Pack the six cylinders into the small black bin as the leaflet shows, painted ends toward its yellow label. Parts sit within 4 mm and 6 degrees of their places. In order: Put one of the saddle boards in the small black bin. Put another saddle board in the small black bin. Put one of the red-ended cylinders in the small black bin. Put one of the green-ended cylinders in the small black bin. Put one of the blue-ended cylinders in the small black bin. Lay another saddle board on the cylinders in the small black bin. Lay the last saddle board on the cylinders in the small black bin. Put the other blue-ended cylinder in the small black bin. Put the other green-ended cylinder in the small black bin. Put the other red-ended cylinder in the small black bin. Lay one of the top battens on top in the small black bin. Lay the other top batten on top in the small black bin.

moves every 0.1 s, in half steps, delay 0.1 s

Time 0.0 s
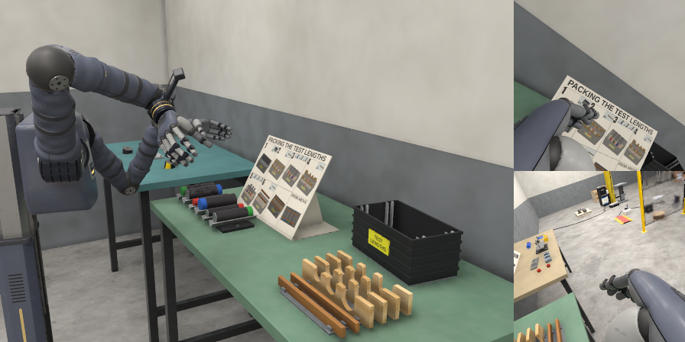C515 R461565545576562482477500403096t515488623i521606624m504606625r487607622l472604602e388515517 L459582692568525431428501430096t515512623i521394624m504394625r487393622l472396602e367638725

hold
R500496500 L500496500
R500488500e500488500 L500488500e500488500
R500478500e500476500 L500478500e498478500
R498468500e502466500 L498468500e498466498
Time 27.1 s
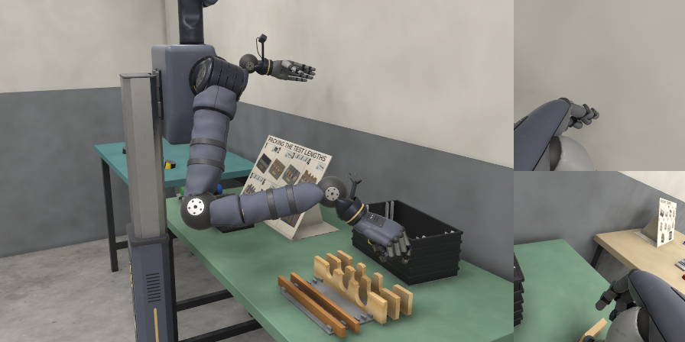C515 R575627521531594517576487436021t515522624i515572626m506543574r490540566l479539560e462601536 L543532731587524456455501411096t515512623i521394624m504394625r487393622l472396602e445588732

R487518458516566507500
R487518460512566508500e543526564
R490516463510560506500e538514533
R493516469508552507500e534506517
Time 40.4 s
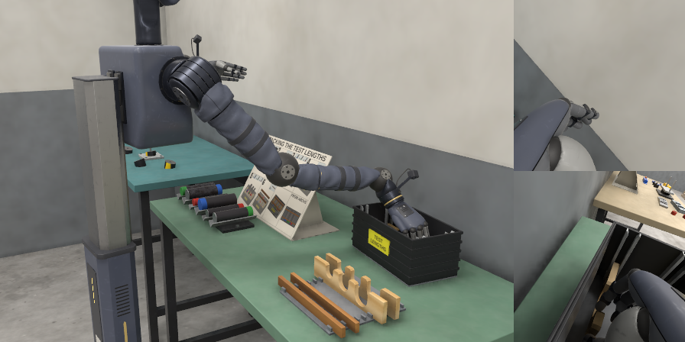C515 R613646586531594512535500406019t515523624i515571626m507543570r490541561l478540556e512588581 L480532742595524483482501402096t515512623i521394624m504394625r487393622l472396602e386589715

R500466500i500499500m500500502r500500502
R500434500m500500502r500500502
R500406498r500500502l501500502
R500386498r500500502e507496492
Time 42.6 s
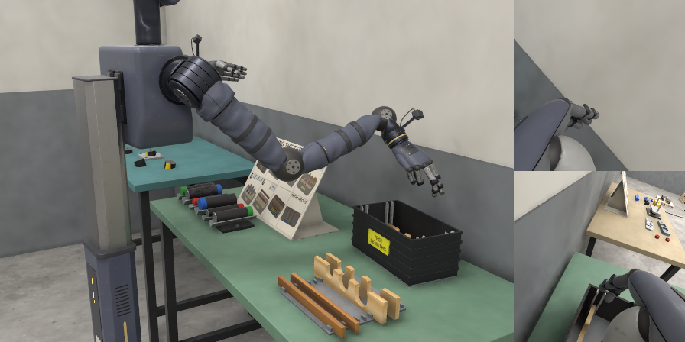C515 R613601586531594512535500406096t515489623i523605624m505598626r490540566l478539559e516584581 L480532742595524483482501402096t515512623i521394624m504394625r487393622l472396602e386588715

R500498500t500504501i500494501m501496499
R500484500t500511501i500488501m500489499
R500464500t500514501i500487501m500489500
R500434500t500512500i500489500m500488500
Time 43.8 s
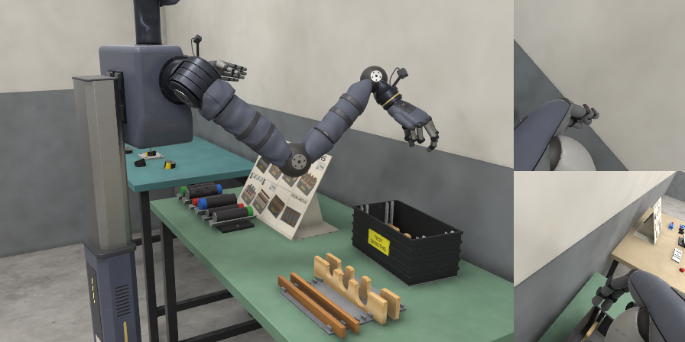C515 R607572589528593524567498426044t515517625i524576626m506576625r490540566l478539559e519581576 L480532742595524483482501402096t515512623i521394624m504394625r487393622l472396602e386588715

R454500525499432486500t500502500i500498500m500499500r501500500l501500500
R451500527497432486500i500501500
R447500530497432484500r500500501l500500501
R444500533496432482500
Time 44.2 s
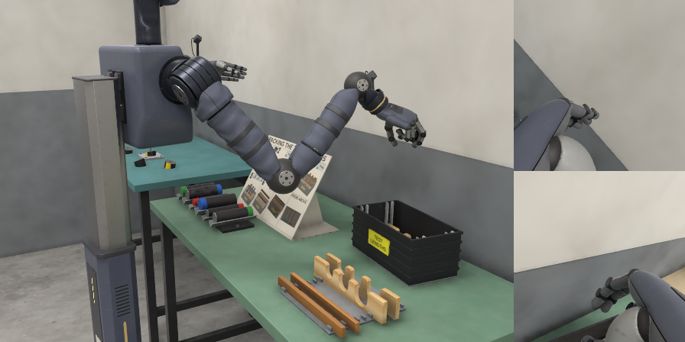C515 R597571595522591535594489469038t515520624i524573625m506574625r491540566l479539559e511589567 L480532742595524483482501402096t515512623i521394624m504394625r487393622l472396602e386588715

R440500536494434481500
R435500539492434481500
R428502545490434482500
R423500548488434482500
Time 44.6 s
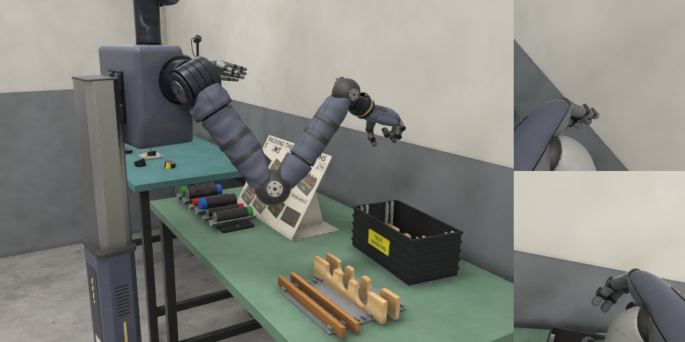C515 R584571603516591539595475518040t515520625i524574626m506574625r490540566l479539560e504594559 L480532742595524483482501402096t515512623i521394624m504394625r487393622l472396602e386588715

R416500554484434483500
R408500557484434483500
R401502561484436485500
R395504564484438485500
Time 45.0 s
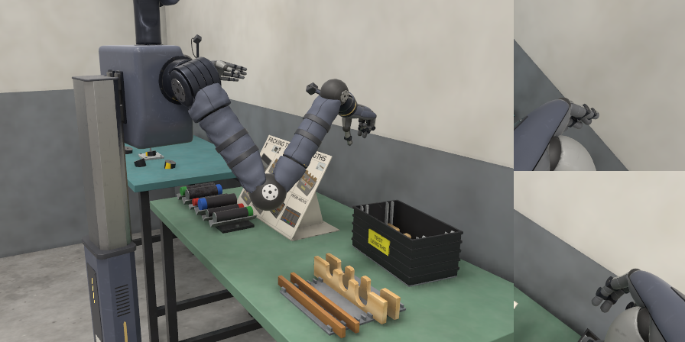C515 R562571615510593535566468568040t515520625i524574626m506574625r490540566l479539560e501595552 L480532742595524483482501402096t515512623i521394624m504394625r487393622l472396602e386588715

R392508567486440485500
R392524569487444487500e492508510
R392540567489448488500e483516516
R395554564490454492500e473520516
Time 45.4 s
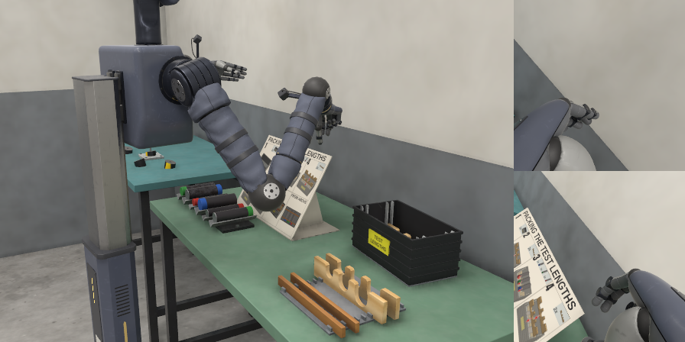C515 R542574628508595529532470590040t515520625i524574626m506574625r490540566l479539560e500595552 L480532742595524483482501402096t515512623i521394624m504394625r487393622l472396602e386588715

R399566563491460496500e466522514
R401570563491462498500e467520518
R401570561492464500500e468520521
R403568561492468500500e467520526
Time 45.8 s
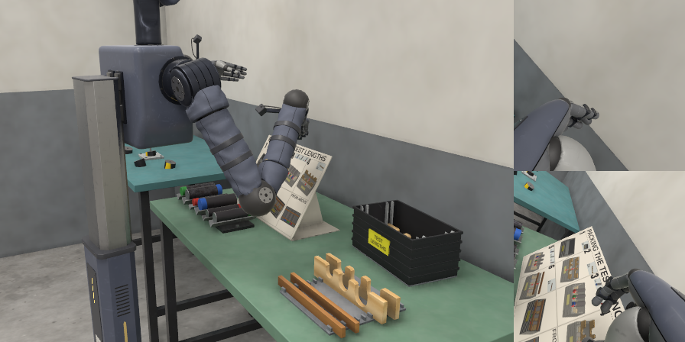C515 R517589643504597523497477597040t515520625i524574626m506574625r490540566l479539560e492601557 L480532742595524483482501402096t515512623i521394624m504394625r487393622l472396602e386589715

R401566561492468500500e465520528
R399564561494470501500e462518533
R401564561497472503500e460518533
R398564559498474502500e460518533
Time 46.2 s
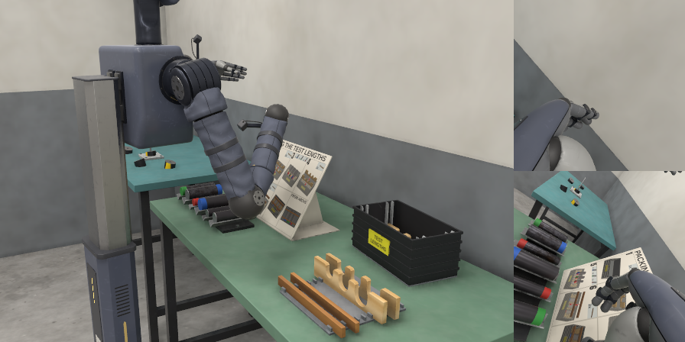C515 R498602654500598518477482596040t515520625i524574626m506574625r490540566l479539560e487604562 L480532742595524483482501402096t515512623i521394624m504394625r487393622l472396602e386588715

R399562561498476502500e475510528
R400566559500478502500e489504523
R410572555500480502500e504498518
R430576542501486504500e510498510
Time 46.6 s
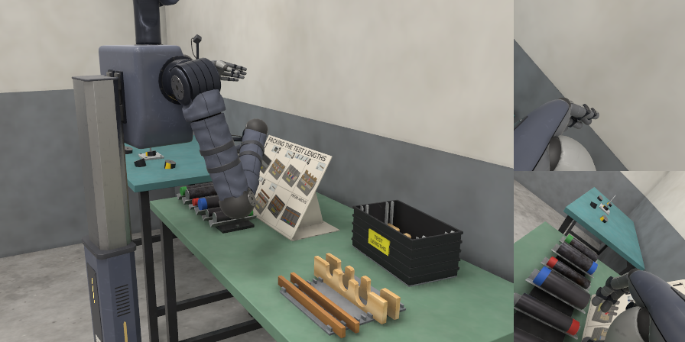C515 R476616667495599516460484590040t515520625i524574626m506574625r490540566l479539560e481606568 L480532742596524483482501402096t515512623i521394624m504394625r487393622l472396602e386588715

R457570528501492504500e517496502
R480552511e511496495
R497530503
R502512498502500500500
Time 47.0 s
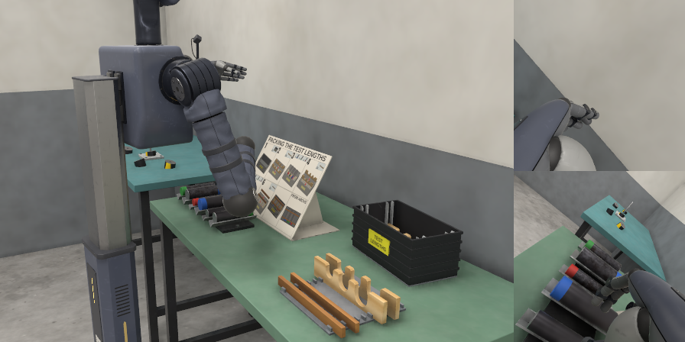C515 R465631674492599515454483587040t515520625i524574626m506574625r490540566l479539560e483605570 L480532742595524483482501402096t515512623i521394624m504394625r487393622l472396602e386588715

R502504498
hold
hold
hold
hold
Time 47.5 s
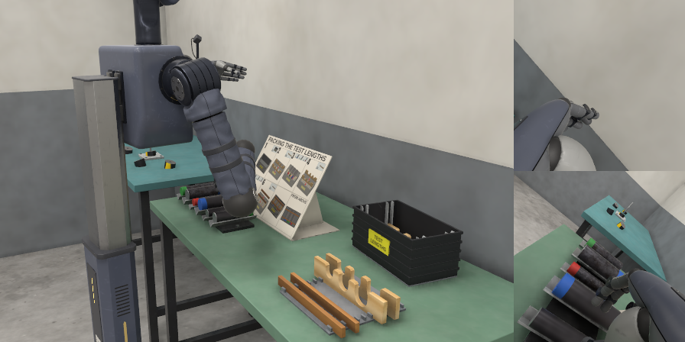C515 R465632674492598516453482587040t515520625i524574626m506574625r490540566l479539560e483605569 L480532742595524483482501402096t515512623i521394624m504394625r487393622l472396602e386588715

hold
R502500502
hold
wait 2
R500508498
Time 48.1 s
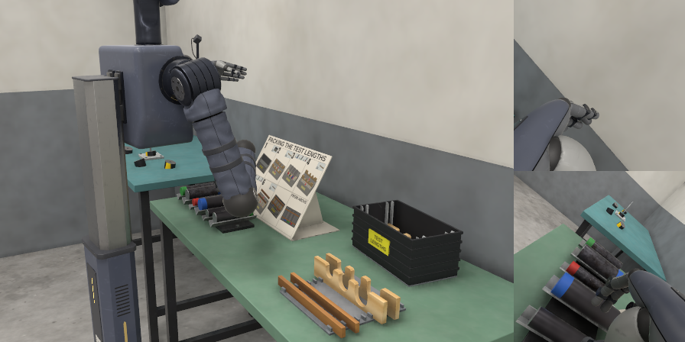C515 R465632674492598516454482587040t515520625i524574626m506574625r490540566l479539560e484605569 L480532742595524483482501402096t515512623i521394624m504394625r487393622l472396602e386588715

R501518496498502500500
R501536496
R502550498
R500558498
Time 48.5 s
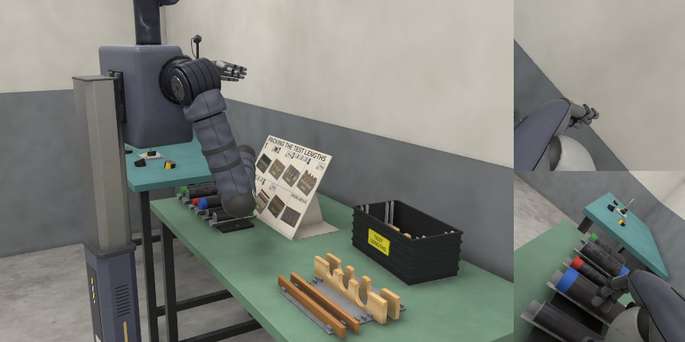C515 R465637673492599515454483587040t515520625i524574626m506574625r490540566l479539560e483605569 L480532742595524483482501402096t515512623i521394624m504394625r487393622l472396602e386588715

R500556498
R500542500
R500526500
hold
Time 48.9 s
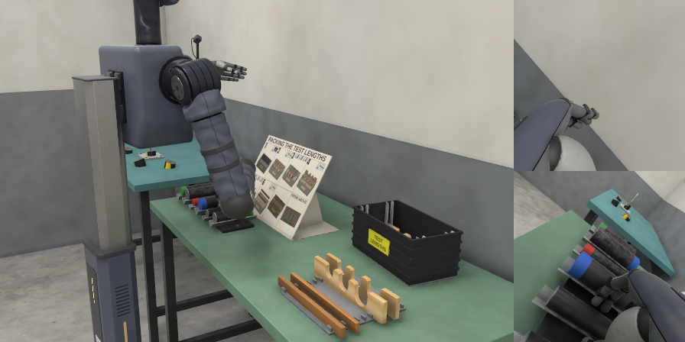C515 R466648673492599515454483587040t515520625i524574626m506574625r490540566l479539560e481606567 L480532742595524483482501402096t515512623i521394624m504394625r487393622l472396602e386588715

hold
R500500500
Rt500509500i500491500m500492500
Rt500513500i500488500m500488500
Rt500513500i500487500m500488500
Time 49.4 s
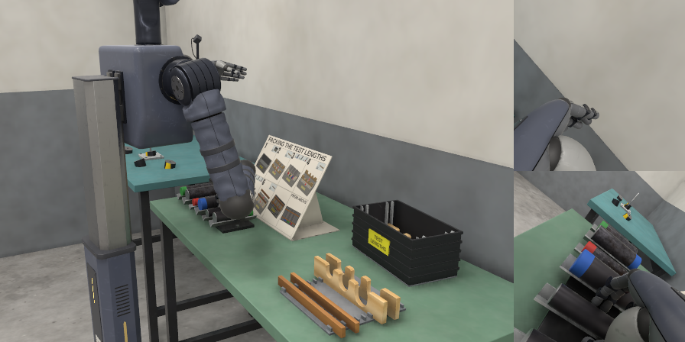C515 R466649673492599515454483587037t515521625i524573626m506573625r490540566l479539560e481606567 L480532742595524483482501402096t515512623i521394624m504394625r487393622l472396602e386588715

Rt500502499i500499499m500500499
Rt501514495i499494497m500496496r500500498l500500498
Rt503526490i498489495m499490494r500500497
Rt503530488i498485495m499486494l501500497
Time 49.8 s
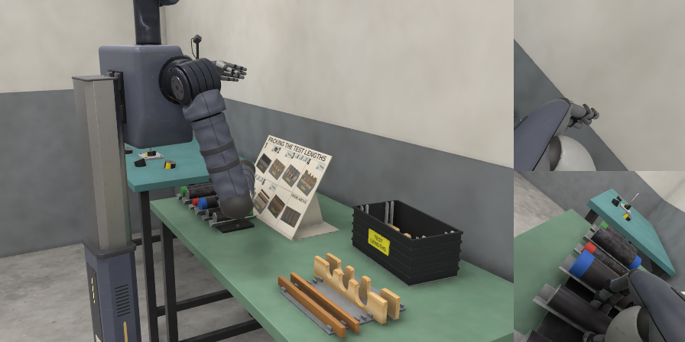C515 R465649673492599515454483587025t515528624i524568625m506568625r490540565l479539559e481606567 L480532742595524483482501402096t515512623i521394624m504394625r487393622l472396602e386588715

Rt503528489i498484495r500500497
Rt503529489i498482495m500484495r500500497l501501497
hold
Rr500500497l500500498
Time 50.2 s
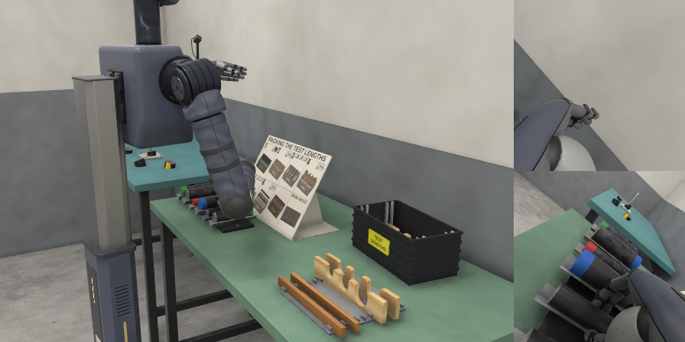C515 R465649673492599515454483587024t515529624i524568625m506568625r490540562l479540556e481606567 L480532742595524483482501402096t515512623i521394624m504394625r487393622l472396602e386588715

Rt503530488m499485494l500500498
Ri497483495r500501497l500500498
R500492498
R502482498r500501498l500501498
R502460500
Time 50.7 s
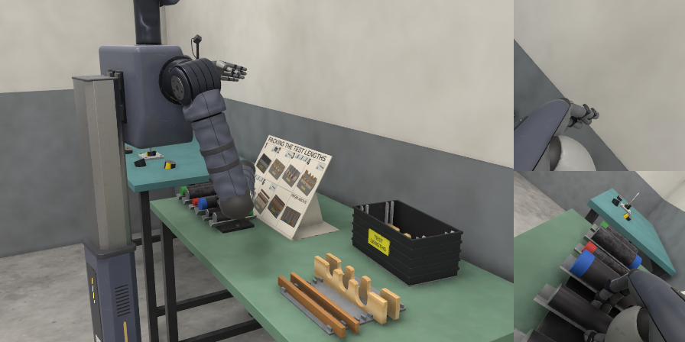C515 R465648673492599515454483587024t515529624i523567626m506567625r490541558l479540553e481606567 L480532742595524483482501402096t515512623i521394624m504394625r487393622l472396602e386588715

R500432502
R505410493r499501499l500501499
R518396478500504500500e519494492
R536398457500512500500
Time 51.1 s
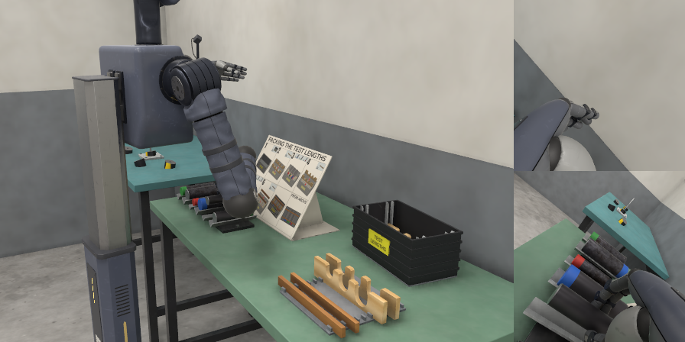C515 R467634672492599515455483588024t515528624i523567626m506567625r490541557l478541551e484605567 L480532743595524483482501402096t515512623i521394624m504394625r487393622l472396602e386588715

R553408435498518500500r500502499
R568424417496522499500
R578440409496528499500
R584460406496532499500
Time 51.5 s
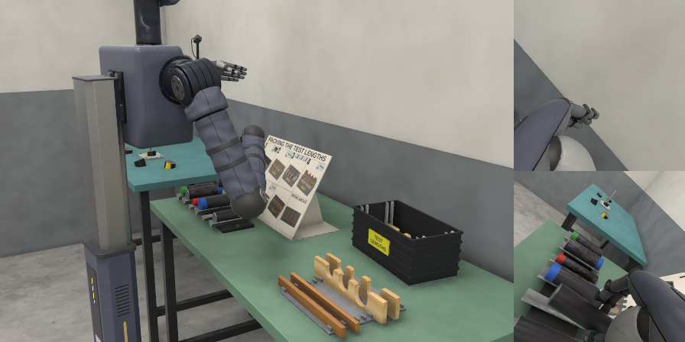C515 R481615655495599514471485594024t515528624i523567626m506567625r490543556l478542551e490601553 L480532742595524483482501402096t515512623i521394624m504394625r487393622l472396602e386588715

R588476407496534499500e503468403
R593488410496538499500e493466405
R595494413496542499500
R601498418494548499500
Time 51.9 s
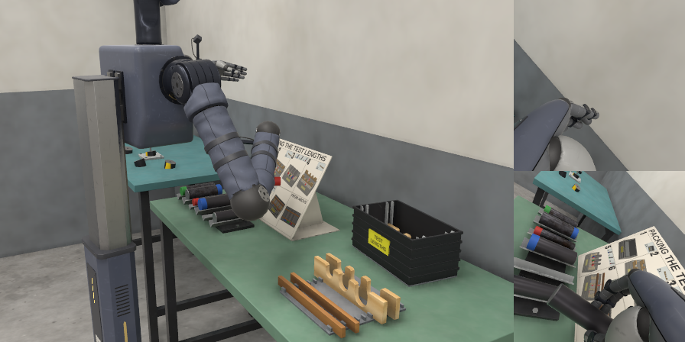C515 R501612636499599512498488599024t515528624i523567626m506567625r490543556l478542551e490593533 L480532742595524483482501402096t515512623i521394624m504394625r487393622l472396602e386588715

R602500424494550499500
R604500432496552499500
R605498440496556499500e483494479
R605498448496560501500
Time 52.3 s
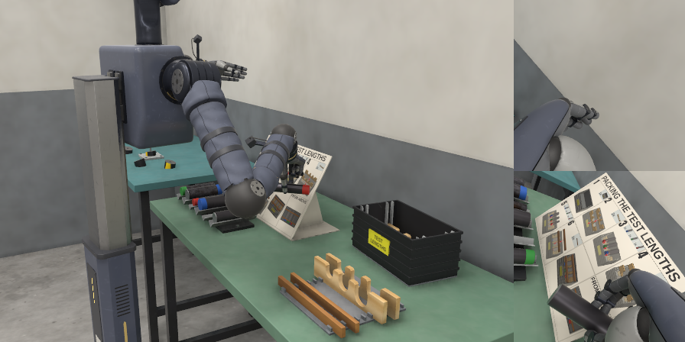C515 R523613621503600508535491593024t515528624i523567626m506567625r490543556l478542551e487588523 L480532742595524483482501402096t515512623i521394624m504394625r487393622l472396602e386588715

R603498455496562501500
R600498461494564501500
R597498468496566501500
R595498475496568501500
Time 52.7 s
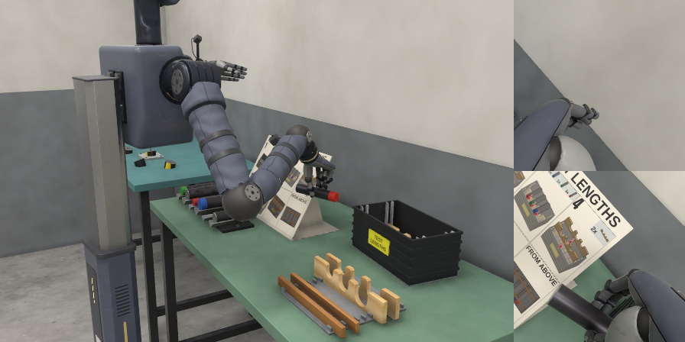C515 R542613613503600505570494572024t515528624i523567626m506567625r490543556l478542551e486591526 L480532742595524483482501402096t515512623i521394624m504394625r487393622l472396602e386588715

R591498478496568501500
R586496481498568500500
R579496485498568500500
R573496488498568500500
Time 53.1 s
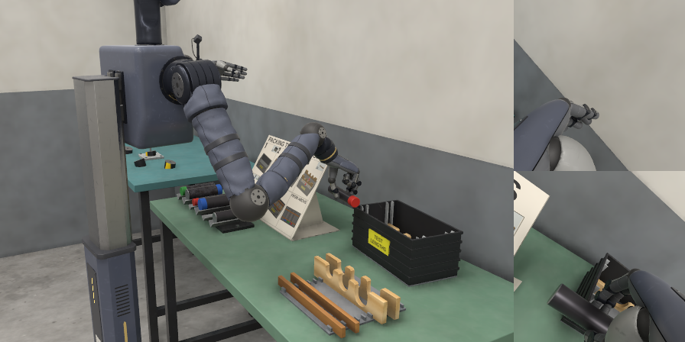C515 R561614608503600502595497529024t515528624i523567626m506567625r490543556l478542551e490597539 L480532742595524483482501402096t515512623i521394624m504394625r487393622l472396602e386588715

R568496491498568500500
R564496492498570500500
R560496493498570500500
R554496494498568500500
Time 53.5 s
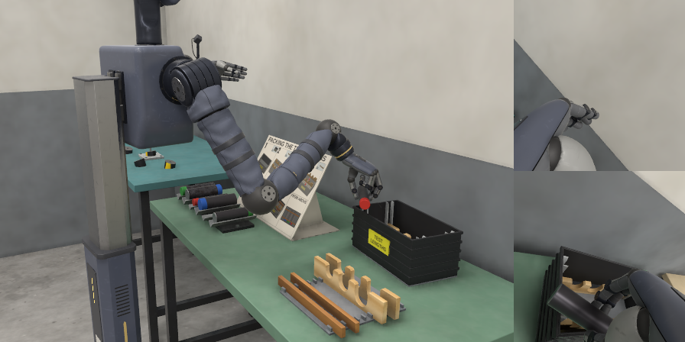C515 R577614606502600500596499473024t515529624i523567626m506567625r490543556l478542551e498598561 L480532742595524483482501402096t515512623i521394624m504394625r487393622l472396602e386588715

R550496495498568500500
R546496496500568500500
R542494497500568500500
R538494498500566500500
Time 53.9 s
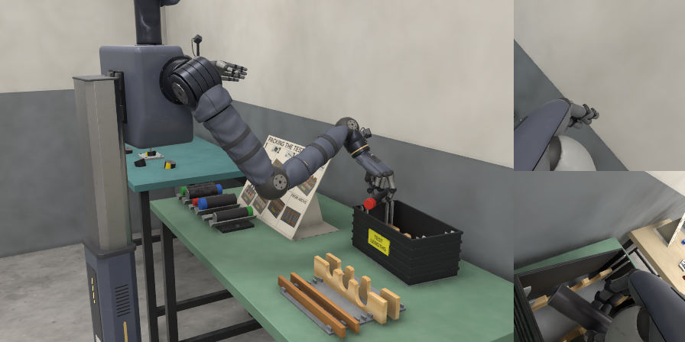C515 R586615605500600500575500434024t515528624i523567626m506567625r490543556l478542551e504595573 L480532742595524483482501402096t515512623i521394624m504394625r487393622l472396602e386588715

R534494498500564500500
R526494498498554500500
R514494499498538500500
R506494499500520500500
